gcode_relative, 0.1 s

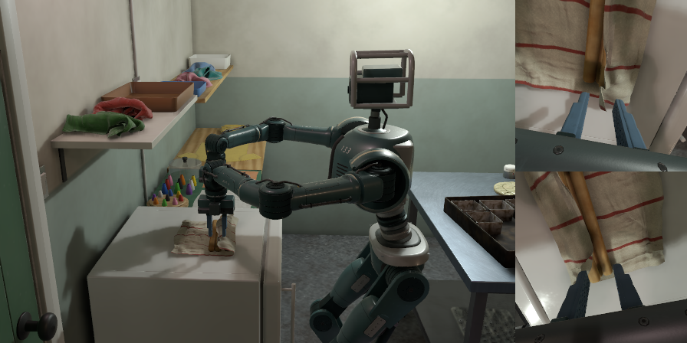R 551 -62 112, 4 0 -100, 100 0 4, 33. L 522 118 76, 0 0 -100, -100 2 0, 32. Base. Camera 320 1575 773, 5 -95 -32, -100 -5 0

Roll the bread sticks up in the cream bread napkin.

T2 G91 G1 X-0.5 Y0.2 Z-5.1
